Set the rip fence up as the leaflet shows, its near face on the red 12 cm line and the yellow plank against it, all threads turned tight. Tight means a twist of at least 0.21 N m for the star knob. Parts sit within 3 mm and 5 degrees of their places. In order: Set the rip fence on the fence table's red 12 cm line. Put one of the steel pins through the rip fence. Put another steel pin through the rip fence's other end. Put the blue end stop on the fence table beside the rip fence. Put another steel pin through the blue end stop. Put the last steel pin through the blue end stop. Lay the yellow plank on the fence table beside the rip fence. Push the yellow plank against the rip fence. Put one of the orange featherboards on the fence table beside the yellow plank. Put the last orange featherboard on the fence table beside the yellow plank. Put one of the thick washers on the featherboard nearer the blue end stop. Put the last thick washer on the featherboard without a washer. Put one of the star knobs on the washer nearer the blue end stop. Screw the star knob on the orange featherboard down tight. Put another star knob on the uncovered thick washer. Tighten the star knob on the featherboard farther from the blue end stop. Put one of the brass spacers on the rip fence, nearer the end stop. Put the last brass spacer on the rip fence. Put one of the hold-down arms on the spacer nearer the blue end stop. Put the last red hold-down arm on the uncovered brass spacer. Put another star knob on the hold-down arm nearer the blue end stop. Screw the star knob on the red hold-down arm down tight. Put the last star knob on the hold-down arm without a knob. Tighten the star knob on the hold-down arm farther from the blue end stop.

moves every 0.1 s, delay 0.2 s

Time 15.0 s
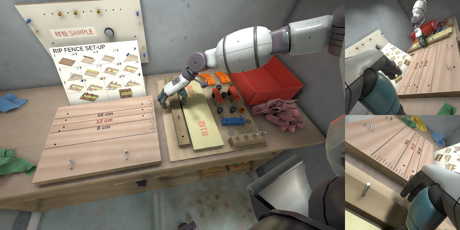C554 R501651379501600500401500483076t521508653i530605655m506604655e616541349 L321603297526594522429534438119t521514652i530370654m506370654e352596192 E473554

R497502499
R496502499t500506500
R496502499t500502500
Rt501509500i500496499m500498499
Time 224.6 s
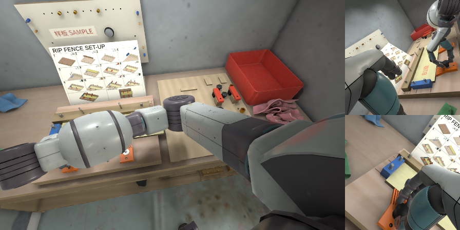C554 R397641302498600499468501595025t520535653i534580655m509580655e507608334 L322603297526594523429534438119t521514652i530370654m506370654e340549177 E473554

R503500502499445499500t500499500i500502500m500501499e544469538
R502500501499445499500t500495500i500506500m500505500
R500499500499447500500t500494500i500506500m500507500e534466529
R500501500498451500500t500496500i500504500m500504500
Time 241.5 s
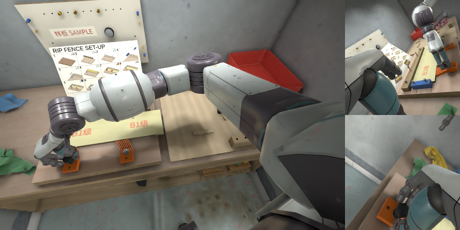C554 R398642303500600501404500471036t521530653i534586655m509586654e527582356 L322603297526594523429534438119t521514652i530370654m506370654e340549177 E473554

R499500500498465499500
R499500501499465499500
R498499500499461499500e472520484
R499499500499456499500m500501500e465523479
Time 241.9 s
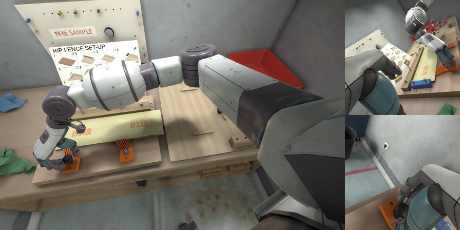C554 R398642303500600500431500428036t521530653i534586655m509586654e521576358 L322603297526594523429534438119t521514652i530370654m506370654e340549177 E473554

R499501498499452499500t500504500i499496500m500497500
R498499499500450500500t500505500i499495500m500493500
R498498499500462499500i500495500m500494500
R499499499500481499500t500504500i500495500m500496500
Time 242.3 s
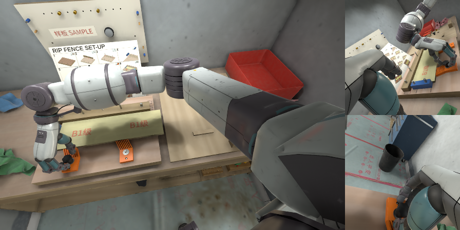C554 R398642303500600500480500402034t521531653i534585655m509586654e508582350 L322603297526594522429534438119t521514652i530370654m506370654e340549176 E473554

R500499500500495499500t500499500i500499500m500501500
R501499500t501512497i499494498m500495498
Rt502522493i498489496m499490496
R500500500500511500500t503525492i498488496m499488495e511500506
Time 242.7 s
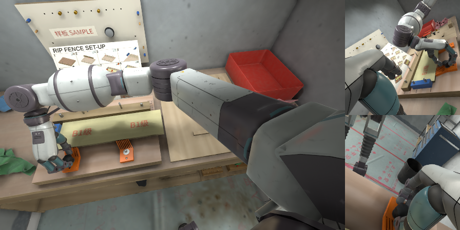C553 R397642303500600500514500401027t521534653i534581655m509581654e498580346 L322603297526594523430534438119t521514652i530370654m506370654e340549177 E473554

R501499500500530500500t503527491i498487496m499487495
R501499500500542500500t503523493i499488497m500489496e542506517
R501499500500545501500m500490496
R501499500500544501500t504527491i498487496m500488495
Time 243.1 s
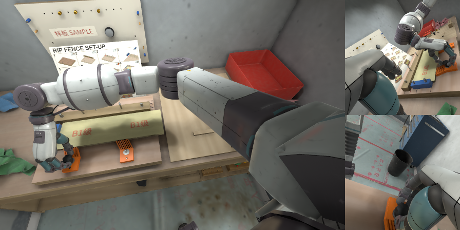C554 R398642303501600500494500400022t521537652i533580654m508579653e503581349 L322603297526594523430534438119t521514652i530370654m506370654e341549177 E473554

R501499500500542501500t504529489i497486495m499486494
R501499500500540501500t505530489i497485495m499485494e532507507
R501499500500539501500
R501499500500538501500t506529489m500486494
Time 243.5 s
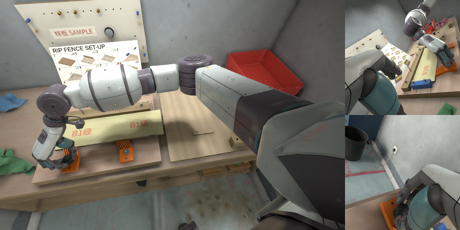C554 R398642303502600500429501429021t520538652i534579654m509579654e519582354 L322603297526594523430534438119t521514652i530370654m506370654e340549177 E473554

R500499500500537501500t506528490i498486495
R500499500501537501500t507526491i498487496m499486495
R500499500501539501500m499486495
R500499500501543500500t507525492i497488496m499487495
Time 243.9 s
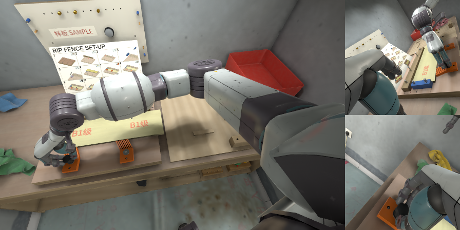C554 R398642302501600499403500477021t519538652i534579654m509580654e528587355 L322603297526594523430534438119t521514652i530370654m506370654e340549176 E473554

R500499500501546500500t507524492
R500499500501547500500t508523492i497489496
R500499500501541500500
R500499500501529499500t511522493e477513483
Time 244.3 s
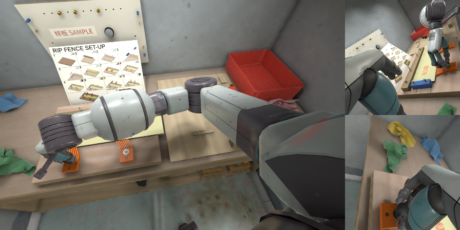C554 R398642302499600498408500539021t517538652i534578654m509580654e526599348 L322603297526594523429534438119t521514652i530370654m506370654e340549177 E473554

R501500500500491500500
Rt515522493
hold
hold
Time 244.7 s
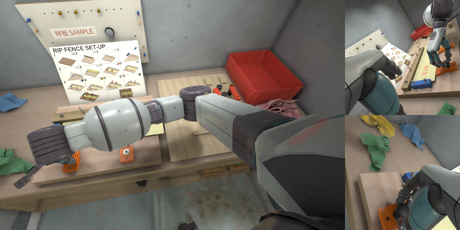C553 R398642303499600498415500553021t518538652i534579654m509579654e522605343 L322603297526594523430534438119t521514652i530370654m506370654e341549177 E473554

hold
Rt508515496i498492498m500492497
Rt502504499i500498499m500498499
Rt500499500i500501500m500501500
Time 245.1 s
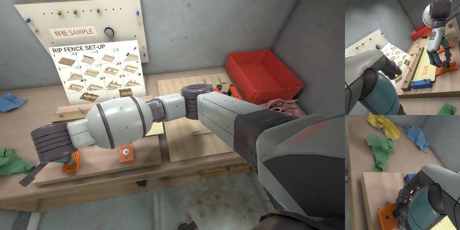C554 R398642302499600498415500552021t518538652i534579654m509579654e523604344 L322603297526594523430534438119t521514652i530370654m506370654e340549177 E473554

hold
Rt501499500i499501500
Rm500501500
Rt501497500i500504500m500503500
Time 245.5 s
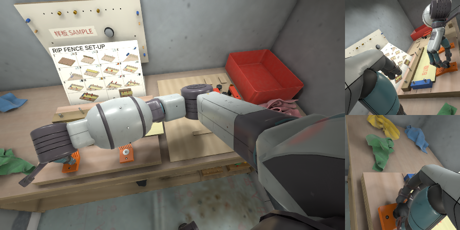C554 R398642302499600498415500552025t518536652i535581654m509582654e523604344 L322603297526594523429534438119t521514652i530370654m506370654e340549177 E473554

Rt502491500i500509500m500508499
Rt502490501i500510501m500509500
Rt502494501i499505500m500505500
hold
Ri500499500
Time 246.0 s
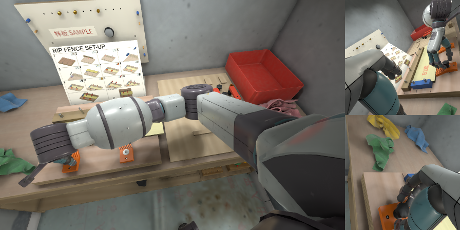C554 R398642302499600498415500552041t520528652i534590654m509589654e523604344 L322603297526594523429534438119t521514652i530370654m506370654e340549177 E473554

R500496500t501500500
R500486500
R502479501t501501500i500499500m500498500
R510480504t500503500m500499500
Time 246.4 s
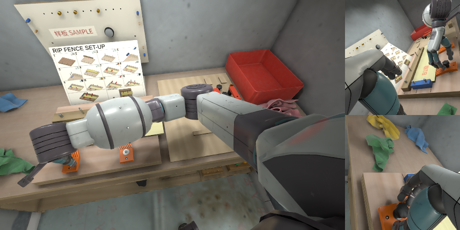C554 R398641302499600498415500552044t521526653i534590654m509591654e523604344 L322603297526594523429534438119t521514652i530370654m506370654e340549177 E473554

R523484509500499500500t500499500i499500500m500501500
R540488518500497500500t500501500i500499500m501500500e542490517
R554491524500496499500t500506499i500496500m500497500e559487519
R561493527500496499500t501512498i500494499m500494499e569486516
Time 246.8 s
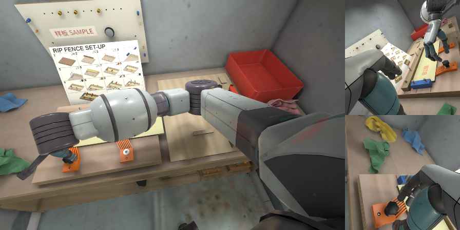C554 R405632305498600498414500551043t521527653i533590654m509590654e526601347 L322603297526594523430535438119t521514652i530370654m506370654e341549177 E473554

R563495526500495500500t500498500i500501500m500500501e574485511
R562498526500495499500e577483507
R562499526499496499500i500503501e578480501
R562499527499496499500m500501500e579476496
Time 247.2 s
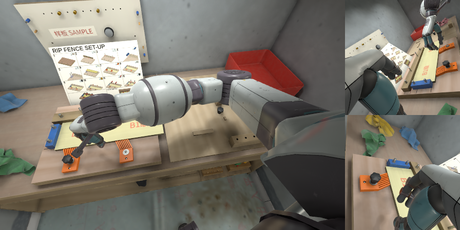C554 R430630316499600499411499545035t522532652i534587654m509587654e554595353 L322603297526594523430534438119t521514652i530370654m506370654e340549176 E473554

R563501527500495499500e580474490
R563501527500495499500e578470485
R562501526499496499500e576466480
R562501526499496500500e573464474
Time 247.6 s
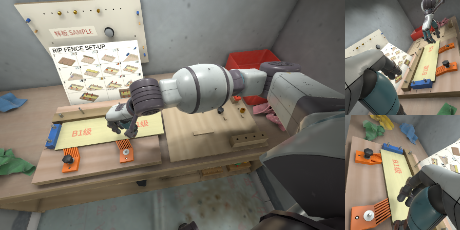C554 R457630327499600499408500539041t521527653i534589655m509589655e588586351 L322603297526594523430534438119t521514652i530370654m506370654e340549176 E473554

R562501527500496500500e569462470
R562503527500496499500e563460467
R561503527500495499500
R561503527500495500500
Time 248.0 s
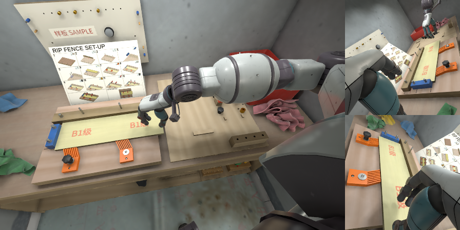C554 R484630338500600499406500533041t521527653i534589655m509589655e620570340 L322603297526594523430534438119t521514652i530370654m506370654e340549176 E473554

R562504526499496500500
R562504526499496499500
R561505527500496499500
R561506527500496500500
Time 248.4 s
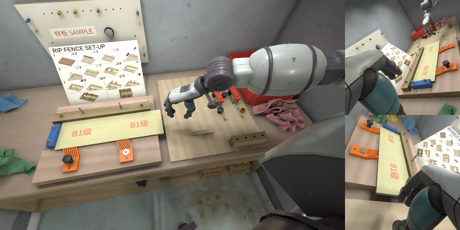C554 R510632350500600499404500527041t521527653i534589655m509589655e643554324 L322603297526594523430534438119t521514652i530370654m506370654e340549177 E473554

R561506526500496500500
R561508526500495499500
R560509526500495499500
R556510524500496499500
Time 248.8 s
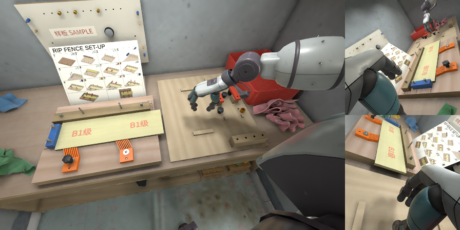C554 R537634361499600500402500521041t521527653i534589655m509589655e655541309 L322603297526594523430534438119t521514652i530370654m506370654e340549177 E473554

R548511520500496499500
R534513514
R521513509
R509508504500499499500
